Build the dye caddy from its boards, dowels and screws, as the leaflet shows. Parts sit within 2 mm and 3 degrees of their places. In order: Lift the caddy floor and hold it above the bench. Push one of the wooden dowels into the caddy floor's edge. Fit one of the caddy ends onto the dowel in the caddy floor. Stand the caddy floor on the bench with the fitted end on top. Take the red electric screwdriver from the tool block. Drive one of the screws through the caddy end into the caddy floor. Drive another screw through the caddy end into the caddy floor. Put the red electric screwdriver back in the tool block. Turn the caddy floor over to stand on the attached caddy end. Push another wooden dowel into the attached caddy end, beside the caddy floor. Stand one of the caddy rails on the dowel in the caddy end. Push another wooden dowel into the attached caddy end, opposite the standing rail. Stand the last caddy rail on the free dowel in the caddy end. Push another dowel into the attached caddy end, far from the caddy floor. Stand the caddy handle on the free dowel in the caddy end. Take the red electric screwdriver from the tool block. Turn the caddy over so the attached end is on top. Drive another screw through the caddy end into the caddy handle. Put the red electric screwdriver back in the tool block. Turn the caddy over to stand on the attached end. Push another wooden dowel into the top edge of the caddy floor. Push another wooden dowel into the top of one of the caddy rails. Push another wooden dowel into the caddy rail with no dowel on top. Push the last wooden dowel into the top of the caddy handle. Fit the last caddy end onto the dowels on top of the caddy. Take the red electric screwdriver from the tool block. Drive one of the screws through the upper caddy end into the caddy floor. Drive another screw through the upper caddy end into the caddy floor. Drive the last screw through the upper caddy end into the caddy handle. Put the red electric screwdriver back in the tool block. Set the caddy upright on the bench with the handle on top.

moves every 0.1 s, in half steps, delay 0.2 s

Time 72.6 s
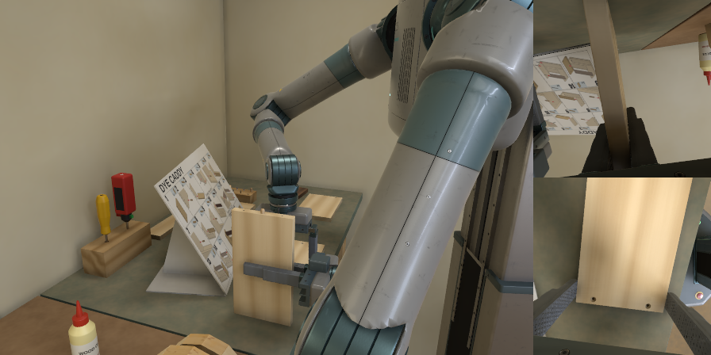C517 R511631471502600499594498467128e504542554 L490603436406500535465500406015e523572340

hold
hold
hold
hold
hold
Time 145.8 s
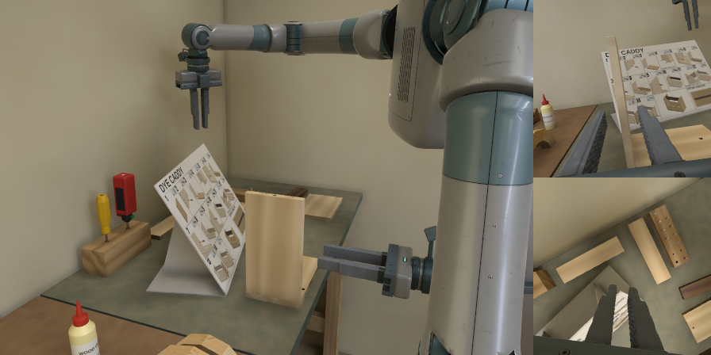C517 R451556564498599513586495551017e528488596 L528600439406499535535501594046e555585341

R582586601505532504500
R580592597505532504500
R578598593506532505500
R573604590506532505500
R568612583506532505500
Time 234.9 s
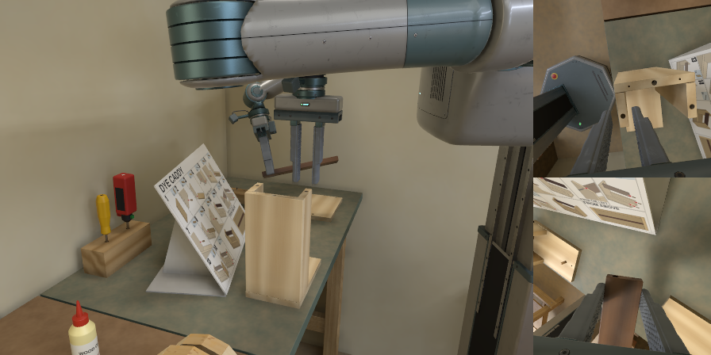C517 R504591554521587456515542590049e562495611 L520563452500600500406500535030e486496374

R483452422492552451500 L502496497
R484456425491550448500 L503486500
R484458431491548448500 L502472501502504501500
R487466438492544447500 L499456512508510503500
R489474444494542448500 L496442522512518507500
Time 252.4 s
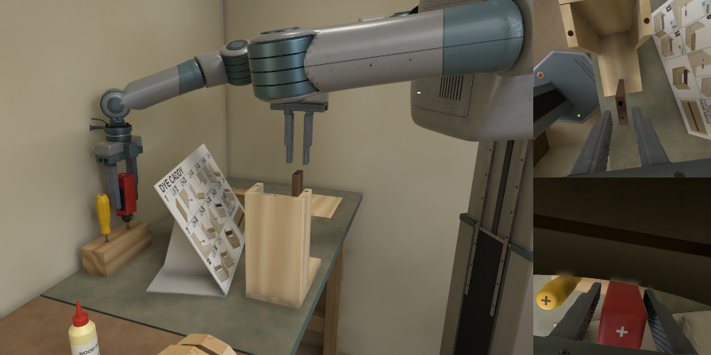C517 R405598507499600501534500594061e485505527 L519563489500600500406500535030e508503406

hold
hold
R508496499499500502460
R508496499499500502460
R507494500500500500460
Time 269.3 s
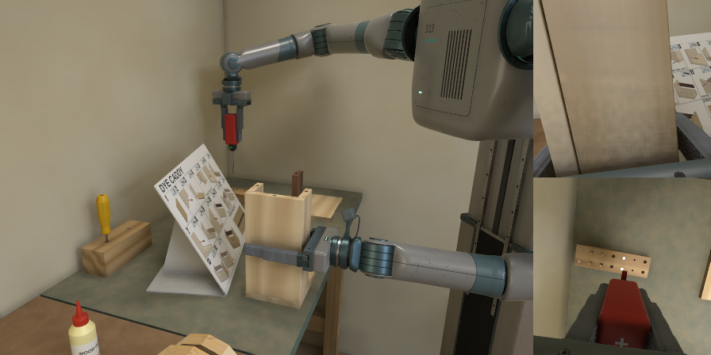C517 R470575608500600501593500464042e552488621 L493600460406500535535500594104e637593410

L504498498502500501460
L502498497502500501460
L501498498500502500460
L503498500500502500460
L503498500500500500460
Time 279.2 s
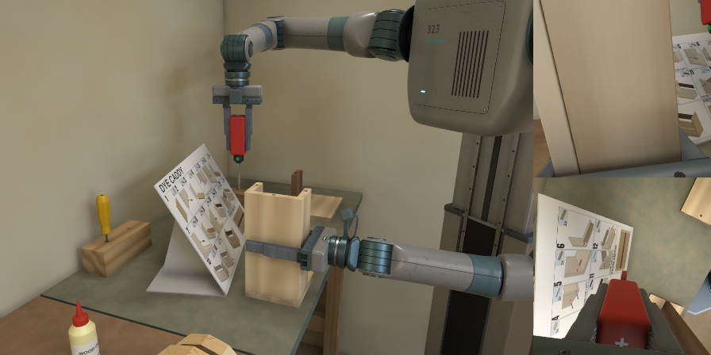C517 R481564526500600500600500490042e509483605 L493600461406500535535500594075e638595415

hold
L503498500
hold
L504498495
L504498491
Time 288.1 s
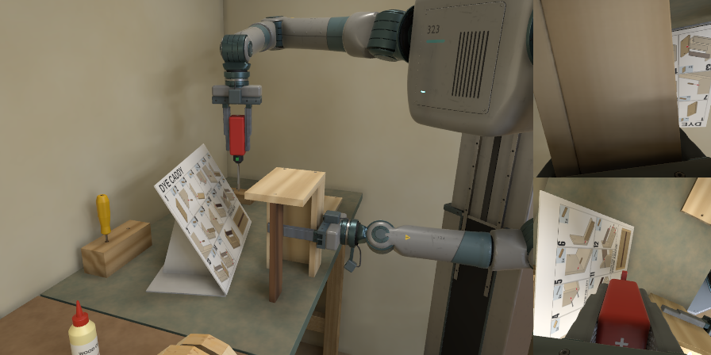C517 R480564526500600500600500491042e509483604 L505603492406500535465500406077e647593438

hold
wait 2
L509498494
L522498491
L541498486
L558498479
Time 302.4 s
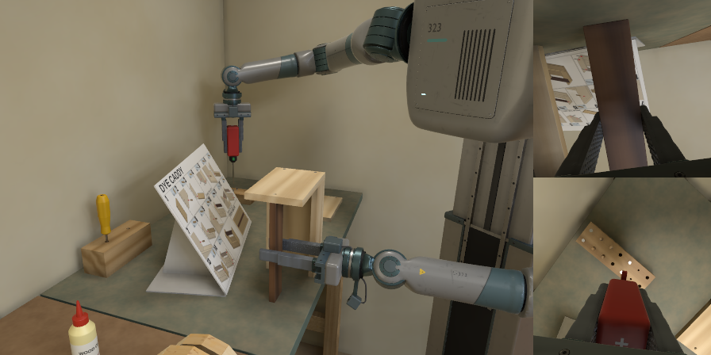C517 R470586608499600500599500516042e554504615 L499603455406500535465500406050e642595401

R503496500
R503502500
R502512501498500499500
R502522501
R502526501497500500500
R503524500
R503516500
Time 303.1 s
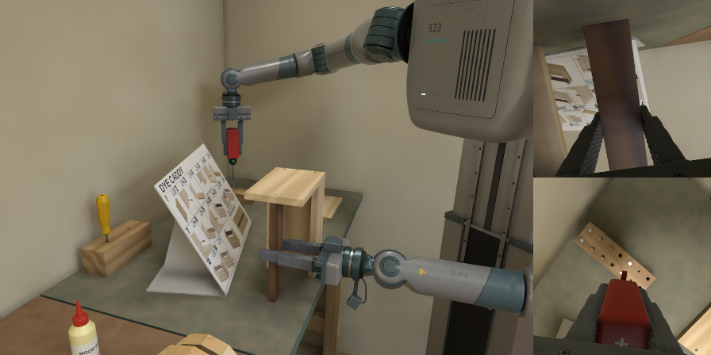C517 R470589609500600500599500516042e553503615 L499603455406500535465500406050e642595401

R503510500
hold
hold
hold
hold
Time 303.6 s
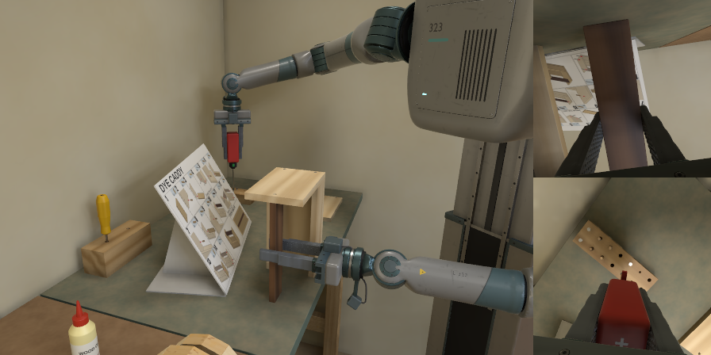C517 R470592609500600499599501516042e552503615 L499603454406501535465500406050e641595401

R503484500
R503464500
R501436498e506500502
R503420500e510498503
R504422498e509502502
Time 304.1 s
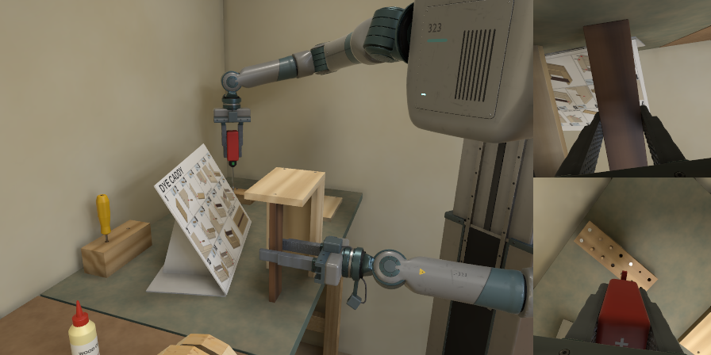C517 R470589609500600499599500516042e553503615 L499603455406500535465500406050e642595401

R504436498
R503460500
R503478500
hold
hold
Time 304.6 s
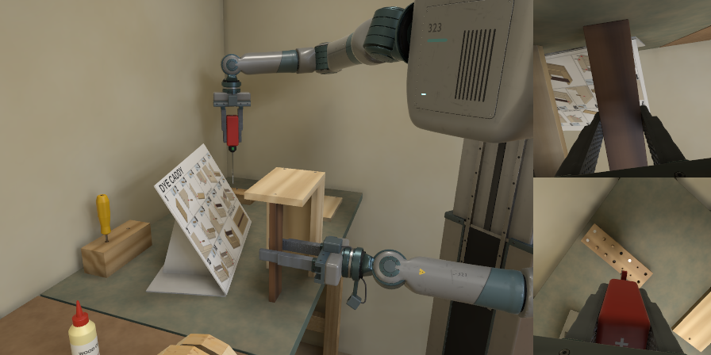C517 R470576609500600499599500516042e555503615 L499603455406500535465500406050e642595401

hold
hold
hold
R502494497
hold
hold
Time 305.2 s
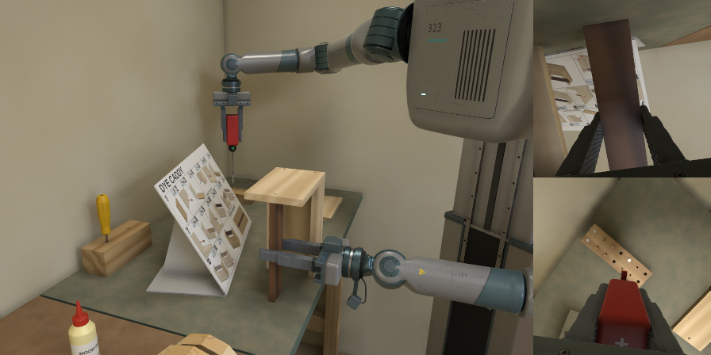C517 R470576609500600499599500516042e555503615 L499603455406500535465500406050e642595401

hold
R505480494
R506462485500498500500
R512434461500494500500
R518414433500490500500
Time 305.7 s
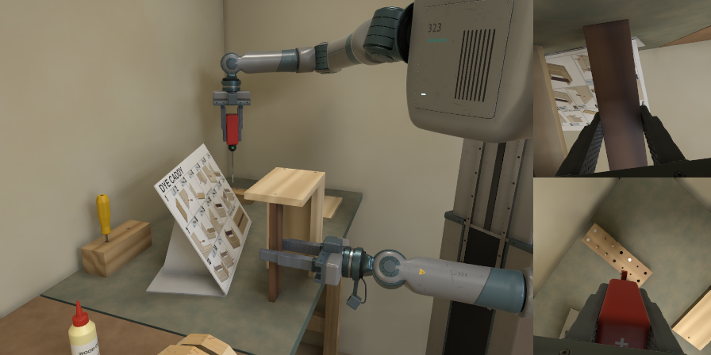C517 R470575608500600499599501516042e555503615 L499603455406500535465500406050e642595401

R524406398500486500500e491496498
R530410373500484500500e487496498
R535420356498484499500e472496494
R538428349498486499500e463488492
R538436346500486497500e446482489
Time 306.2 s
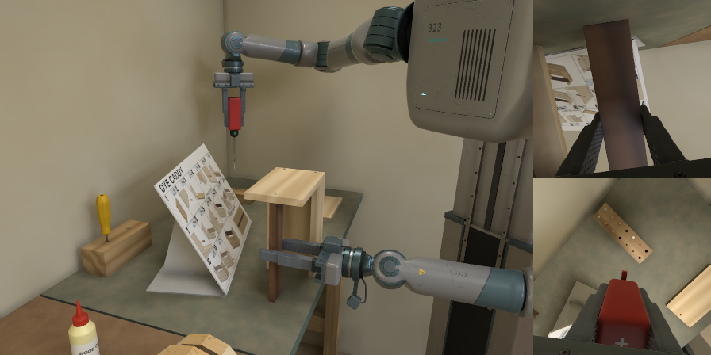C517 R473557589499600499597501525042e555502615 L499603455406500535465500406050e642595401

R537440343498486499500e436474485
R539444342498486499500e421470478
R537444340498488499500
R538448339498488499500
R538448339498488499500
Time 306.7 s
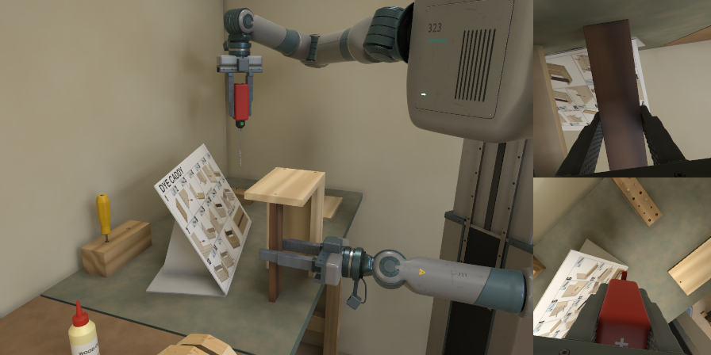C517 R481544556499600500594501535042e543497613 L499603455406500535465500406050e642595401

R540450340498488499500
R540450340498488499500e378430423
R538448339498488499500
R538446339498488499500
R540446340498488499500
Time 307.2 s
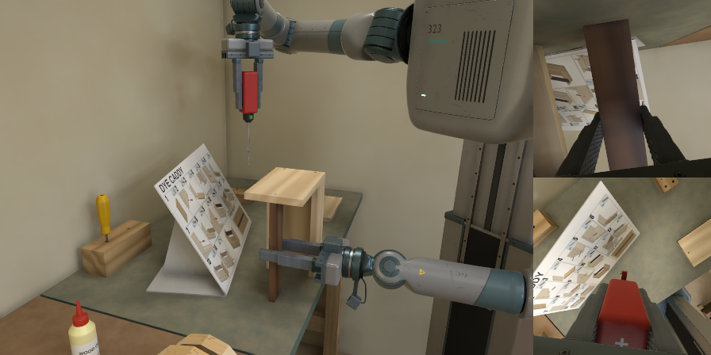C517 R488534521500600500590500543042e518486601 L499603455406500535465500406050e642595401

R540446340498488499500e389412365
R537446340498486499500e402410354
R537448340498486499500e415412344
R539462337497484500500e425426336
R539480337497484500500e435440329
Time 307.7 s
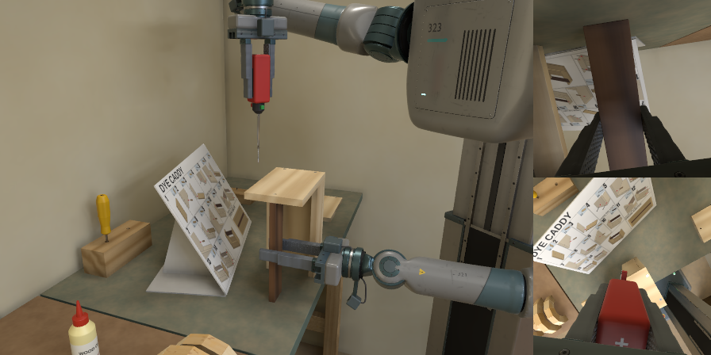C517 R496523487500600500585500552042e492466574 L499603455406500535465500406050e642595401

R538502349497484500500e447462338
R531516368498484499500e459480357
R523524405498488499500
R516526442
R510516473497498500500
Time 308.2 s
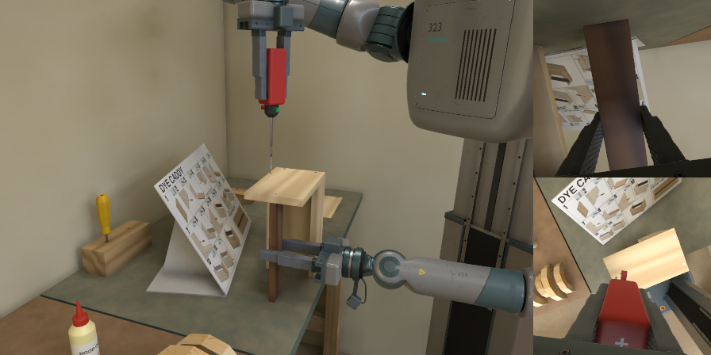C517 R503522455500600500579500562042e478454538 L499603455406500535465500406050e642595401

R506506489
hold
hold
R503508500
R504518501
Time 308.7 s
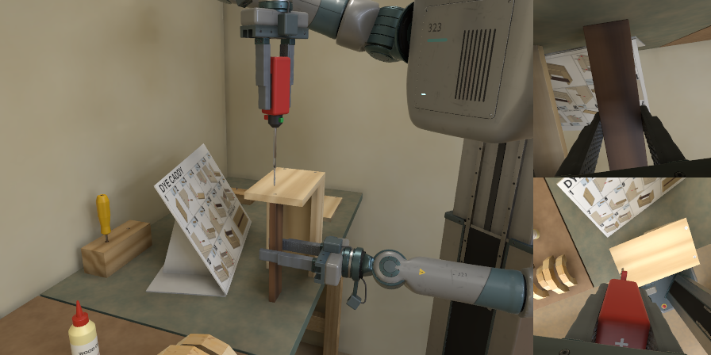C517 R504525450500600499577500563042e476454530 L499603455406500535465500406050e642595401

R504528501
R504530501
R504528498
R504524498
R503514500
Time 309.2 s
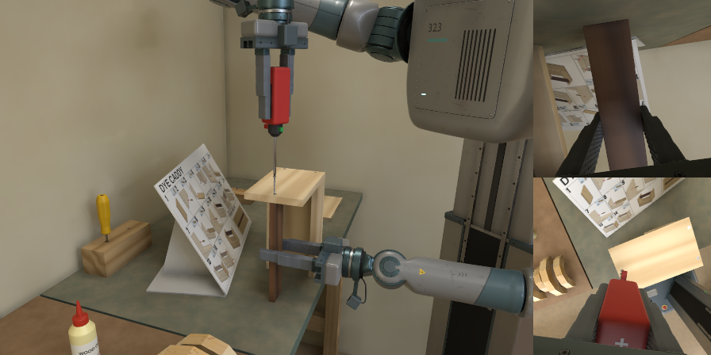C517 R504530450500600499577500563042e475457530 L499603455406500535465500406050e642595401

hold
hold
hold
hold
R504502498
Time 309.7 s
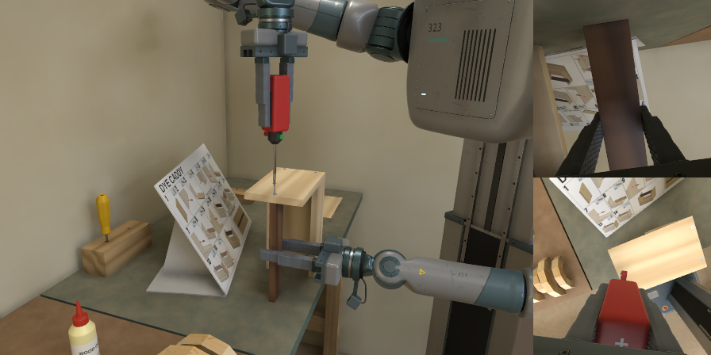C517 R504533450500600499577500563042e474459530 L499603455406500535465500406050e642595401

R504508498
R504512498
R504516501
R504522501
R502526501
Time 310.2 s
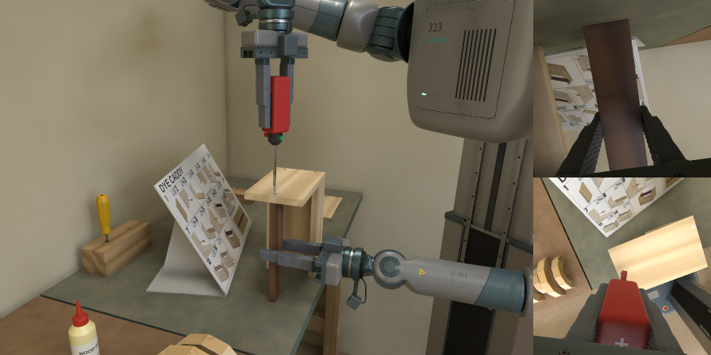C517 R504534450500600499577501563042e474460529 L499603455406500535465500406050e642595401

R502528501
R502530501
R503530502
R503532502
hold
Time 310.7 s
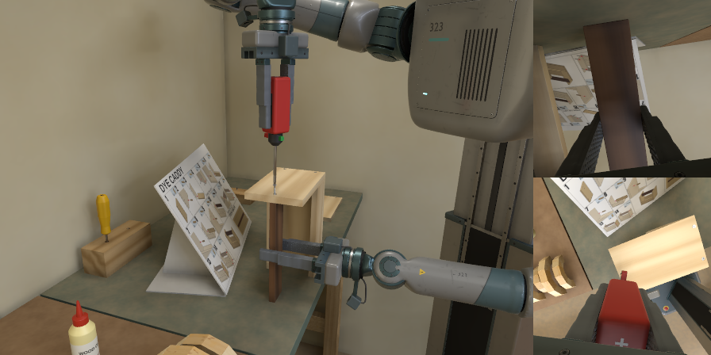C517 R504534450500600499577501564042e474460529 L499603455406500535465500406050e641595401

hold
hold
hold
hold
R500530500
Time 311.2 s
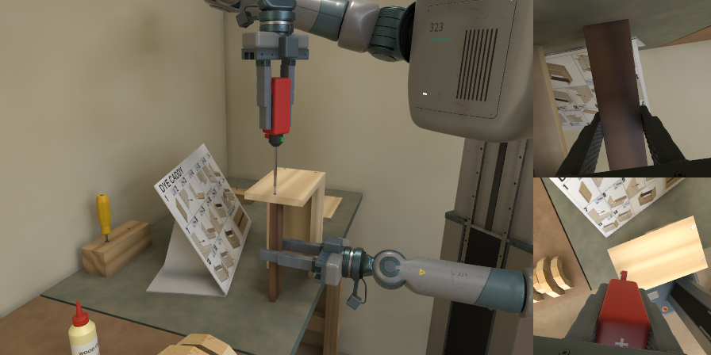C517 R504535450500600499577500564042e474460529 L499603455406500535465500406050e641595401

hold
hold
R503530500
hold
hold
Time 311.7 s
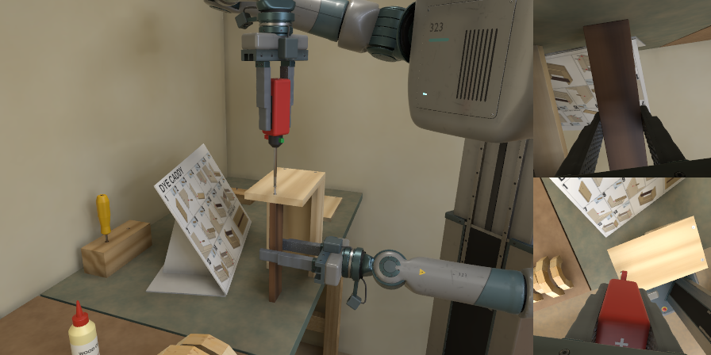C517 R504535450500600500577500564042e474461529 L499603455407500535465500406050e641595401

R502530501
hold
R500530500
hold
R501530498
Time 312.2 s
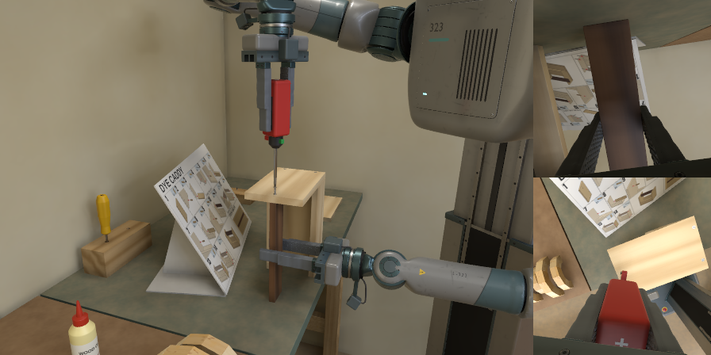C517 R504536450500600499577500564042e474461529 L499603455407500536464500407050e641595401

hold
R503530500
R502530501
R502530501
hold
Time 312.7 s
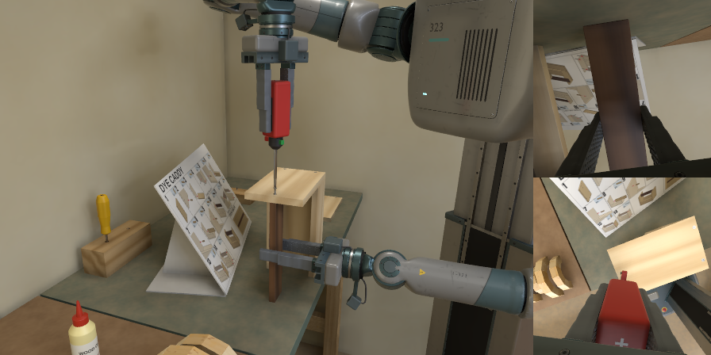C517 R504536450500600500577500564042e474461528 L499603455407500536464500407050e641595401

R501530498
R501532498
hold
hold
R502530501
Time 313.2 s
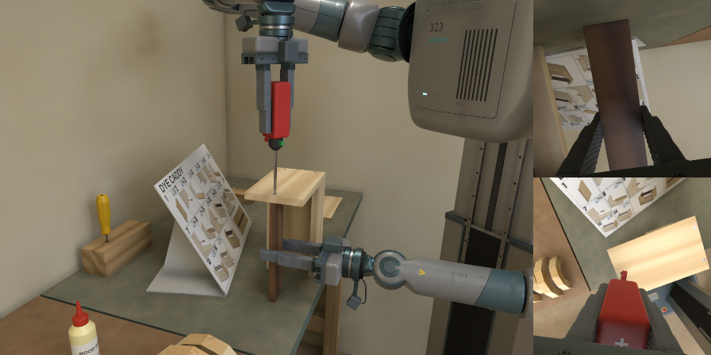C517 R504537450500600500577500564042e474461528 L499603455407500536464500407050e641595400

R502530501
R502532501
hold
hold
hold
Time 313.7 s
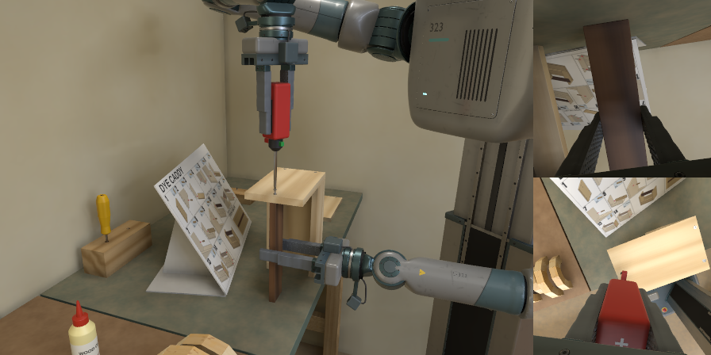C517 R504537450500600499577500564042e474462529 L499603455407500536464500407050e641595400

hold
R503532500
hold
hold
hold
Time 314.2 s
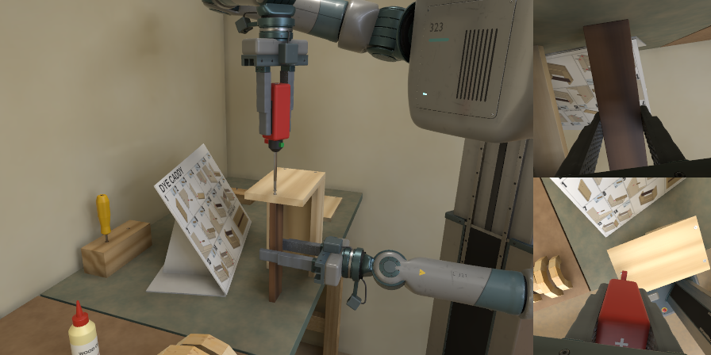C517 R504537450500600500577500564042e473462529 L499603455407500536464500407050e641595400

R500532500498502499500
hold
hold
hold
R503530500
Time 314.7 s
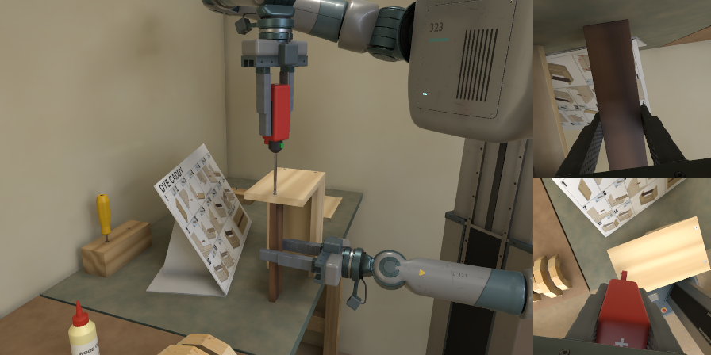C517 R504538450501600500576500565042e473462528 L499603455407500536464500407050e641595400

R503532500
hold
hold
hold
R503532500
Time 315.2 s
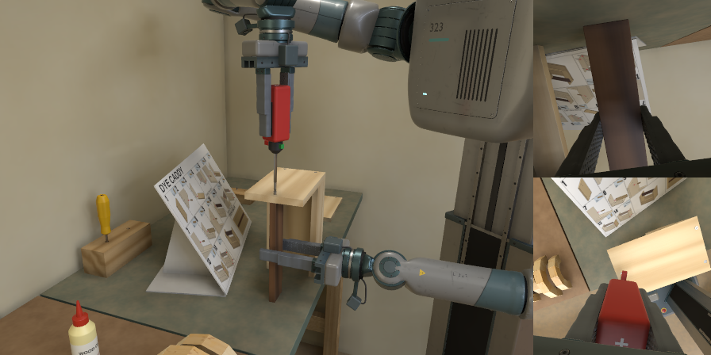C517 R504538450500600500576500565042e473463528 L499603455407500536464500407050e641595400

hold
hold
R502532501
hold
hold
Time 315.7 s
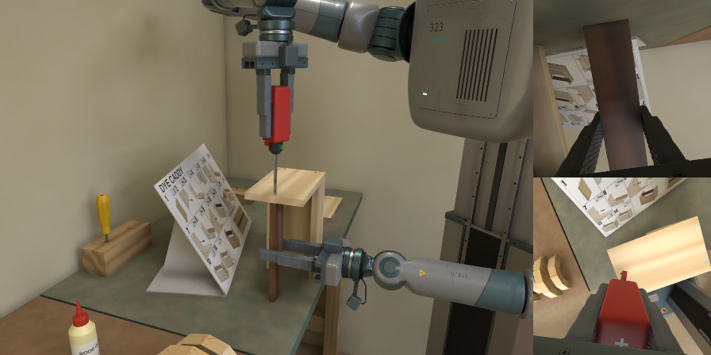C517 R504539450500600500576500565042e473463528 L499603455407500536464500407050e641595400

hold
hold
R501530498
R503532500
hold
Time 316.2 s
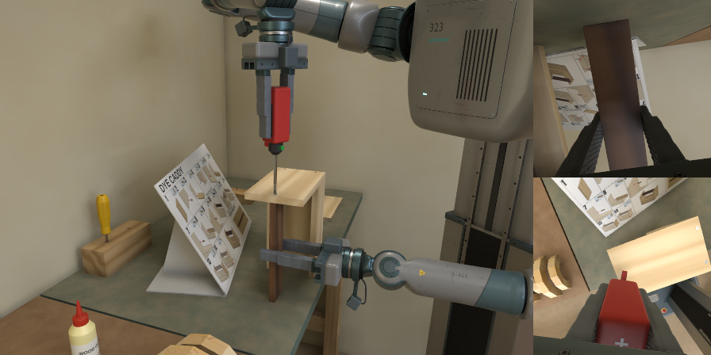C517 R504539450500600499576500565042e473463528 L499603455407500536464500407050e641595400

hold
hold
hold
R500532500
hold
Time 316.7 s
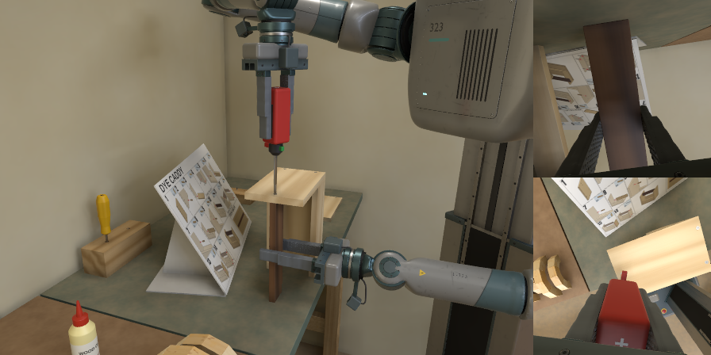C517 R504539450500600500576500565042e473463528 L499603455407500536464500407050e641595400

hold
hold
hold
R503532500
hold
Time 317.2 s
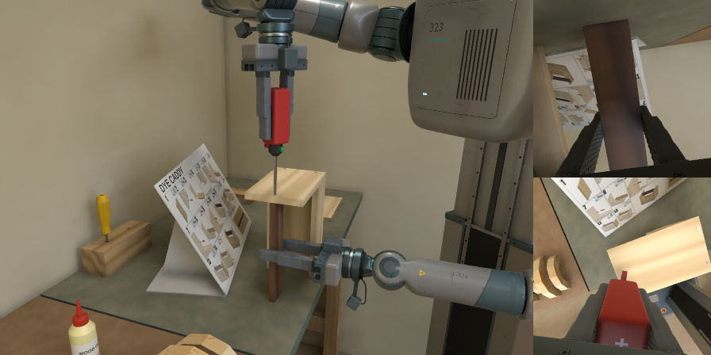C517 R504540450501600500576500565042e473463528 L499603455407500537463500407050e641595399

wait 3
R501530498
hold
R501532498
hold
hold
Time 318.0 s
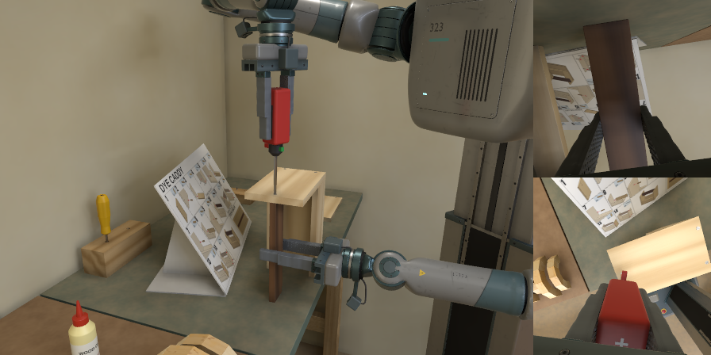C517 R504540450500600500576500565042e473463528 L499603455407500537463500407050e641595399

R502516501
R502500501497506500500
R502474501497508500500
R500448503497508500500
R494434505
R482440514499496502500
